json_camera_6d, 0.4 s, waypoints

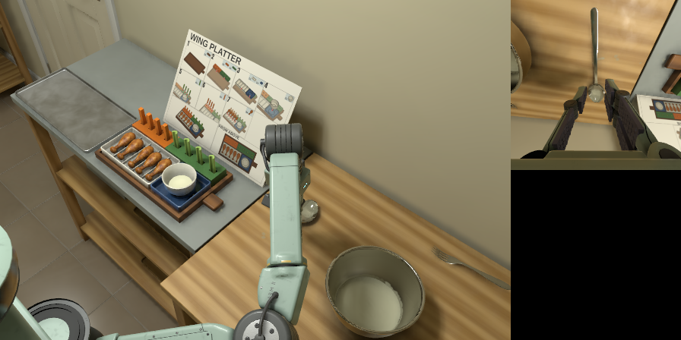R 81 80 1127, 11 55 83, -83 -41 38, 30. Base. Camera 1035, 0 -68 -74
{"arm": {"position": [0.081, 0.080, 1.127], "rotation": [-0.548, 0.729, -0.410, -0.830, -0.411, 0.377], "gripper": 0.030}, "base": [0.000, 0.000, 0.000]}

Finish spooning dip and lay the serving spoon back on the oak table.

{"done": true}
